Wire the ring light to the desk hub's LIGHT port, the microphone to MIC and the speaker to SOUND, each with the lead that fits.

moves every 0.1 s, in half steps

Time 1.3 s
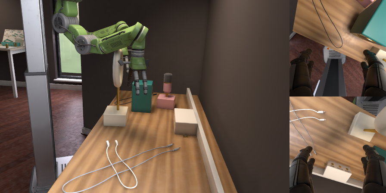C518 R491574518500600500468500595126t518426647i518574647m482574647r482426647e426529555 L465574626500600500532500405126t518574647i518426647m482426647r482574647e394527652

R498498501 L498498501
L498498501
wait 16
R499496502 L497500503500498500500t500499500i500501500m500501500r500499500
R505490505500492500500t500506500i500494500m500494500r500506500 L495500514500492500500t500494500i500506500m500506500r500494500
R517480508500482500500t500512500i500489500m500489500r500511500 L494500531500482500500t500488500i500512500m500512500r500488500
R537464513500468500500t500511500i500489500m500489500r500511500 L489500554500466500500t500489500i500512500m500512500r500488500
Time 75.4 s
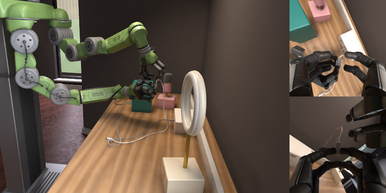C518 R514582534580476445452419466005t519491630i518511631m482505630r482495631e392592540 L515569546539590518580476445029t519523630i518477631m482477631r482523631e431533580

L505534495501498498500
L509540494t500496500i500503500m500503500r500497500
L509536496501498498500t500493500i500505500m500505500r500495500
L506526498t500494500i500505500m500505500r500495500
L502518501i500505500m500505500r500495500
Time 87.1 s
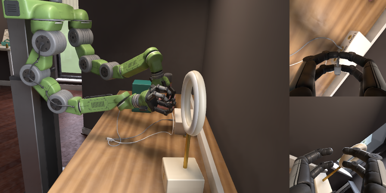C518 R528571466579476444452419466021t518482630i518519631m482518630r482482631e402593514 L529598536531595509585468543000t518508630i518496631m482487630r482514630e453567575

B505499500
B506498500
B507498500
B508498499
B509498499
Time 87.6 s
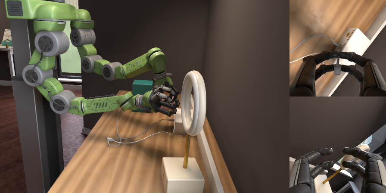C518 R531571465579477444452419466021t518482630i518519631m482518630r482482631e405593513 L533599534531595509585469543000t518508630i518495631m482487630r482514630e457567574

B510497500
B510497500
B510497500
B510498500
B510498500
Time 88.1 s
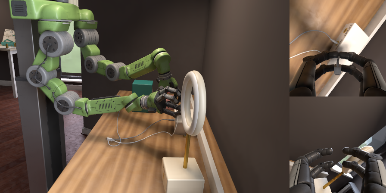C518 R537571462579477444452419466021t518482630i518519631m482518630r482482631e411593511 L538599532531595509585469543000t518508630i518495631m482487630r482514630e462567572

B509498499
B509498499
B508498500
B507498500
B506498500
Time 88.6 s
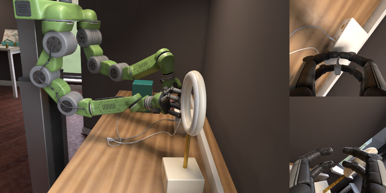C518 R541571461579477444452419466021t518482630i518519631m482518630r482482631e415593509 L543599530531595509585469543000t518508630i518495631m482487630r482514630e466567570

B505498500
B504499500
hold
hold
hold
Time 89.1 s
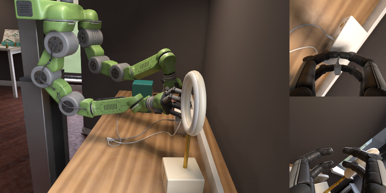C518 R542571460579477444452419466021t518482630i518519631m482518630r482482631e417593509 L544599530531595509585469543000t518508630i518495631m482487630r482514630e468567569

hold
hold
hold
L492506502496492501500
L482512501492482500500
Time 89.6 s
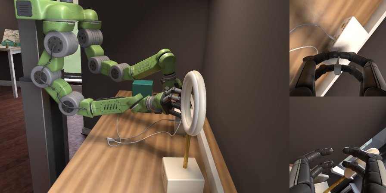C518 R542571460579477444452419466021t518482630i518519631m482518630r482482631e417593509 L543600530530595508583470547000t518508630i518495631m482487630r482514630e468567570

L468524498485468500500
L457536495480454501500
L448546493476440504500t500490493i500516488m500515491r500485491
L444552490472432505500t500488492i500519486m500518489r500482489
L443552488472430505500t500486491i500521484m500521487r500480487
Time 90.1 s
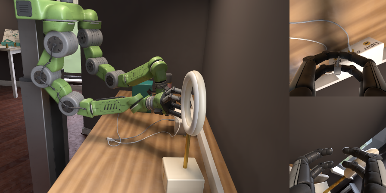C518 R542571460579477444452419466021t518482630i518519631m482518630r482482631e417593509 L532610528526597503554483583000t518508630i518495631m482487630r482514630e461578572

L449552488475434507500t500485489i500524481m500523484r500477485
L466548488481446507500t500483488i500526478m500525482r500475483
L483544492485458506500t500482486i500528475m500527479r500473480
L503536495491476504500m500527480
L514530498496490501500r500474481
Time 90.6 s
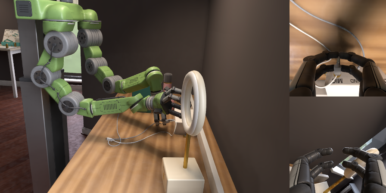C518 R542571460579477444452419466021t518482630i518519631m482518630r482482631e417593509 L525624524520598498512499599000t518507629i518496630m482487629r482513629e457586574

L514518498498496501500t501483488i500526478m500525482r500475483
L508510500m500526482
L504504501t500486491i500522483m500522487r500479487
Lt500490494i500517488m500517491r500484491
Lt500493496i500512492m500514493r500487494
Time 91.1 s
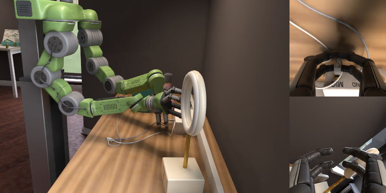C518 R542571460579477444452419466021t518482630i518519631m482518630r482482631e417593509 L527626524520598498510500599000t518506629i518498630m482487630r482513629e458586574

hold
L499498502
hold
L497498503
L491496504
L481496505501500502500
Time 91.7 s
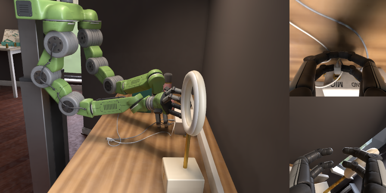C518 R542571460579477444452419466021t518482630i518519631m482518630r482482631e417593509 L527626524520598498510500599000t519507630i518497631m482487630r482514630e458586574

L463494510501500504500
L446492516502500506500
L432490518500500508500t500491494i500515489m500516491r500485491
L423490520501500510500t500489493i500518487m500518489r500482489
L434492517502500508500t499487491i500521483m500522486r500479486
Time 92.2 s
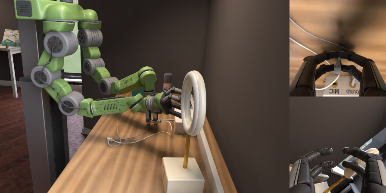C518 R542571460579477444452419466021t518482630i518519631m482518630r482482631e417593509 L514624527516599498510501599000t519507630i518497631m482487630r482514630e450590579

L465494509t499485489i500523480m500524483r500476484
Lt500484488i500525478m500526481r500474482
L501500502501500502500t500483486i500527476m500528479r500473480
Lt500483487i500526477m500527480r500474481
Lt500484488i500525479m500526482r500475483
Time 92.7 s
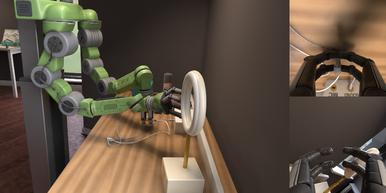C518 R542571460579477444452419466021t518482630i518519631m482518630r482482631e417593509 L508624529513599499511500599000t518507629i518497630m482487630r482513629e448590580

Lt501483487i500526477m500528480r500474482
Lm500527481
Lt500484488i500525478m500526481r500475483
Lt499483487i500526477m500528480r500474482
L497492505499498498500
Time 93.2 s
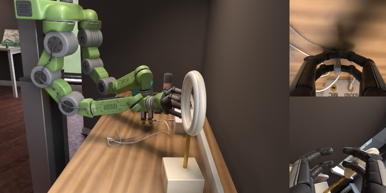C518 R542571460579477444452419466021t518482630i518519631m482518630r482482631e417593509 L507623529513599499510500599000t519507629i518497630m482487630r482513629e448590580

L497484511497496497500
L497468519494492493500
L495448530491488490500
L494432541488484487500
L493420545483480484500
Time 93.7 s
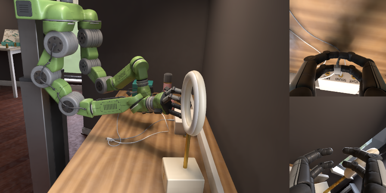C518 R542571460579477444452419466021t518482630i518519631m482518630r482482631e417593509 L507610536523597492500508600000t518507629i518497630m482487630r482513629e444590585

L494416549483478484500
L494414549484478486500
L494412549482478486500
L494414549481478484500
L496420547482480486500
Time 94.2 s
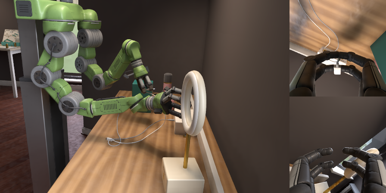C518 R542571460579476444452419466021t518482630i518519631m482518630r482482631e417593509 L506587549540590481483527595000t518507629i518497630m482487630r482513629e439587592

L496428540485484490500
L496442532487488491500
L497462521492492494500t500484488i500524479m500525482r500476484
L499478513495494497500t500488492i500520485m500521488r500481489
Lt500491495i500515490m500515492r500486493
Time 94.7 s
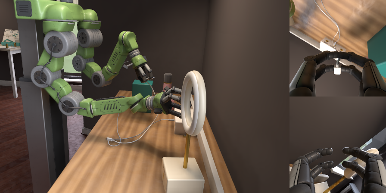C518 R542571460579477444452419466021t518482630i518519631m482518630r482482631e417593509 L506576555546586477476537590000t518507630i518497630m482487630r482513629e438583596

Lt500492495i500513491m500514493r500487494
hold
Lt500491494i500515489m500516491r500485492
Lt501489492i500518486m500519488r500482489
Lt501487491i500521483m500522485r500479487
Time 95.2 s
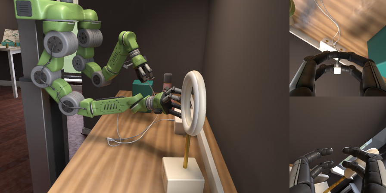C518 R542571460579477444452419466021t518482630i518519631m482518630r482482631e417593509 L506576555546586477476537590000t519507630i518497631m482486631r482513630e438583596

Lt500485489i500523480m500525482r500477484
Lt500487491i500521484m500522486r500479487
L498500501502502499500t500490494i500516489m500517491r500485492
L498500501503508497500t500492495i500514491m500514492r500487494
Re500502500 L498502501509518496500e489494507
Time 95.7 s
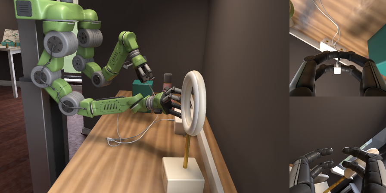C518 R542571460579477444452419466021t518482630i518519631m482518630r482482631e417593509 L506576555547586477481535592000t519507630i518497631m482486631r482513630e437583596

Re500504500 L499506498518532491500e482486511
L501508498524546488500i500514490r500486493
L503510497529556484500t500491494i500515489m500516491r500485492
L507510496535562483500t500489492i500518486m500519488r500482489
L509510494537566482500t500487491i500520484m500522486r500480487
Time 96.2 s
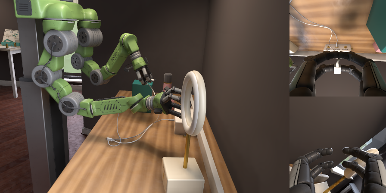C518 R542571460579477444452419466021t518482630i518519631m482518630r482482631e417593509 L507578554546586478524512596000t519507630i518497631m482486631r482513630e435581598

L509510494535568483500t500485489i500523481m500524483r500477484
L509508496535566483500t500484488i500525479m500526481r500475483
L511508495534566481500t500482487i500527476m500528479r500473481
L512506491534564481500t500482486
L512510489535562483500
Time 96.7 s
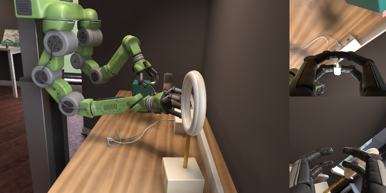C518 R542571461579477444452419466021t518482630i518519631m482518630r482482631e417593509 L511581552546586477578472556000t519506630i518497630m482487630r482513629e434579598

L507522486532558489500
L503534481530550494500
L497550472525540502500
L492564469520532507500
L490572470518526512500t499484488i500525479m500526482r500476484
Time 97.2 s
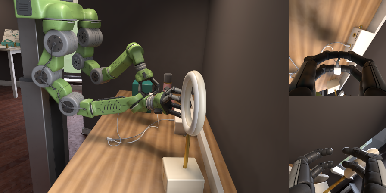C518 R542571460579477444452419466021t518482630i518519631m482518630r482482631e417593509 L511595545537591482593465512000t519506630i518497630m482487630r482513629e436579596

L489574472516520514500t499487491i500521483m500522486r500479488
L486576479515514517500t499485489i500524480m500525483r500477485
L488558487510508514500t500482486i500527476m500528479r500473481
L493526496502502508500
hold
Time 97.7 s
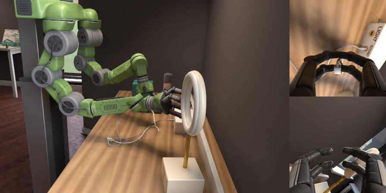C518 R542571460579477444452419466021t518482630i518519631m482518630r482482631e417593509 L509610541524596488597475501000t519506630i518497630m482487630r482513629e438580593

hold
hold
hold
L498500501
hold
hold
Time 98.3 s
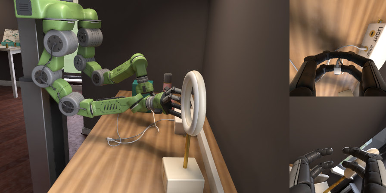C518 R542571460579477444452419466021t518482630i518519631m482518630r482482631e417593509 L508610541525596488597475501000t519506630i518497630m482487630r482513629e438581593

hold
hold
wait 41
L501498502498494501500
L501500502497484503500
L501500504493472506500
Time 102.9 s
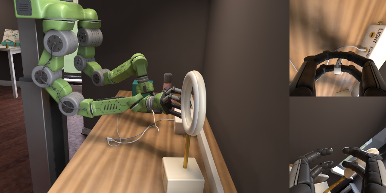C518 R542571460579477444452419466021t518482630i518519631m482518630r482482631e417593509 L509610541524596488597476506000t519506630i518497630m482487630r482513629e438581593

L503500505489460507500
L505502505486446508500
L507502504484436510500
L507500504485434512500
L509500502485432512500
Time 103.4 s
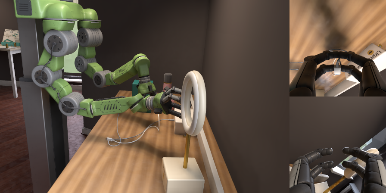C518 R542571460579477444452419466021t518482630i518519631m482518630r482482631e417593509 L511610542522597487582489556000t519506630i518497630m482487630r482513629e441583592

L511500501484432510500
L511500501484432510500
L510498499485432512500
L512498499485432512500
L514498498487434512500
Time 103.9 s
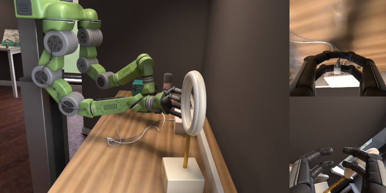C518 R542571460579477444452419466021t518482630i518519631m482518630r482482631e417593509 L514610541520597487531507595000t519506630i518497630m482487630r482513629e445584589

L516498498487436512500
L514498498488442509500
L512496499489452507500
L506496500493466506500
L504498501497480503500
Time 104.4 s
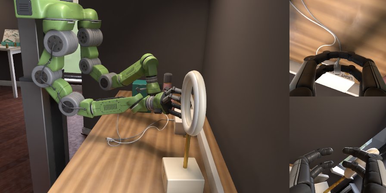C518 R542571460579477444452419466021t518482630i518519631m482518630r482482631e417593509 L518610541518598487482517597000t519506630i518497630m482487630r482513629e450585587

L502500501498490501500
hold
hold
L495502497502502499500
L493508489504502499500
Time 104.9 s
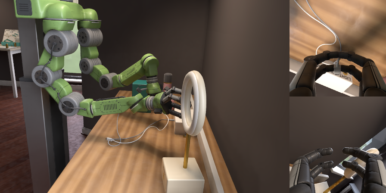C518 R542571460579477444452419466021t518482630i518519631m482518630r482482631e417593509 L518610540518598487478517596000t519506630i518497630m482487630r482513629e450585587

L492516479506504498500
L490522471510506499500
L486530462514506498500
L484534457514508498500
L491534459514510498500
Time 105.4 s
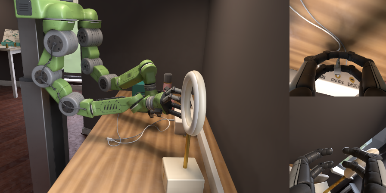C518 R542571460579477443452419466021t518482630i518519631m482518630r482482631e417593509 L515618532518598496483507598000t519506630i518497630m482487630r482513629e450585581

L500530467512512497500
L512524476507514496500
L522520482503518497500
L530514490499520498500
L536510495498520499500
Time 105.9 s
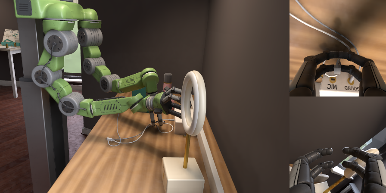C518 R542571460579477444452419466021t518482630i518519631m482518630r482482631e417593509 L520624525520598501497500600000t519506630i518497630m482487630r482513629e453584576

L534508497499518498500
L529506499499516498500
L518506499499512498500
L510502499499506498500
hold
